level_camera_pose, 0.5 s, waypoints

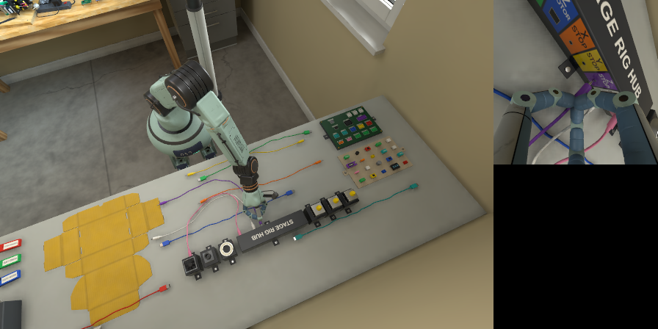R 6 985 234, 18 79 -58, -70 -32 -64, 0, tips 0 -9 133, 5 3 130, -7 6 134. Base. Camera 1019, -4 90 44, 100 4 0
R501746309518579442430468436000t500500500i500500500m500500500 B500500500

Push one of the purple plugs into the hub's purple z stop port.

R502746306518579442430468436012t500518485i482490483m523485476
